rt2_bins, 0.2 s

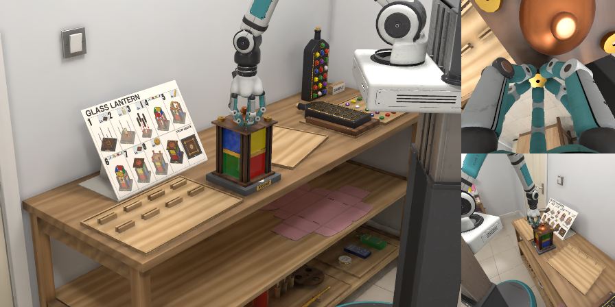R 470 -150 238, 0 0 -100, -84 53 0, 19, tips 0 -18 145, 17 -6 146, 10 14 145, -10 14 145, -17 -6 146. Base. Camera 449 1872 988, 3 -92 -39, -100 -4 1

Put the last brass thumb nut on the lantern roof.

0 128 128 124 128 128 128 249 128 128 128 128 128 128 128 128 128 128 128 128 128 128 128 128 128 128
